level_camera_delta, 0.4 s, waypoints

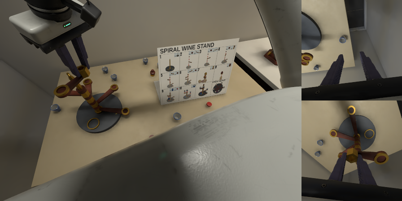R -229 238 276, -26 96 13, -46 0 -89, 30. L -549 292 184, -12 89 44, -96 0 -27, 47. Base. Head -23 57. Camera 545, 0 84 54, 100 0 0

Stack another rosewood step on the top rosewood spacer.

R452469499501517500470 L438493487497486499500 B500500500
